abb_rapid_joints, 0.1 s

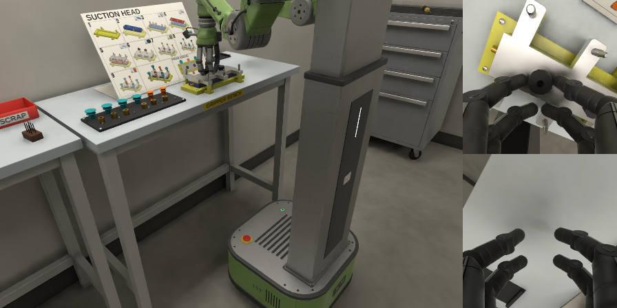R joints 4 -26 72 69 114 154 -20, 445 -223 954, 0 0 -100, -64 77 0, 33, tips 19 -24 147, 18 25 147, -18 24 147, -18 -24 147. L joints -21 -45 76 79 124 142 -97, 358 90 923, 0 0 -100, 45 -89 0, 28, tips 18 22 146, 18 -22 147, -18 -9 142, -18 10 142. Torso joints 763. Base. Camera -509 877 1258, 60 -62 -51, -72 -69 -2
T_ROB_R: MoveAbsJ [4.0,-26.1,72.5,69.1,114.4,154.4,-19.6], vmax, fine, tool0;
T_ROB_R: g_MoveTo 33.2;
T_ROB_R: Set_thumb [18.5,-24.5,146.9];
T_ROB_R: Set_index [18.4,24.8,146.8];
T_ROB_R: Set_middle [-18.4,24.0,146.8];
T_ROB_R: Set_ring [-18.4,-24.0,146.6];
T_ROB_L: MoveAbsJ [-21.4,-45.5,76.4,78.9,124.4,141.9,-97.4], vmax, fine, tool0;
T_ROB_L: g_MoveTo 28.1;
T_ROB_L: Set_thumb [18.4,22.4,146.3];
T_ROB_L: Set_index [18.4,-21.7,146.5];
T_ROB_L: Set_middle [-18.4,-9.4,142.4];
T_ROB_L: Set_ring [-18.4,9.6,142.3];
Set_torso [762.7];
Set_base [0.0,0.0,0.0];

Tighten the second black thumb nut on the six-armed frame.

T_ROB_R: MoveAbsJ [4.0,-26.2,72.5,69.2,114.4,154.5,-19.6], vmax, fine, tool0;
T_ROB_R: g_MoveTo 33.1;
T_ROB_R: Set_index [18.4,24.7,146.9];
T_ROB_R: Set_middle [-18.4,23.9,146.8];
T_ROB_R: Set_ring [-18.4,-24.3,146.7];
T_ROB_L: MoveAbsJ [-22.2,-40.2,70.9,81.4,120.6,146.9,-71.4], vmax, fine, tool0;
T_ROB_L: g_MoveTo 34.5;
T_ROB_L: Set_thumb [18.3,24.4,146.3];
T_ROB_L: Set_index [18.4,-25.3,146.8];
T_ROB_L: Set_middle [-18.4,-22.4,145.4];
T_ROB_L: Set_ring [-18.4,21.6,145.3];
Set_base [-0.2,0.2,0.0];
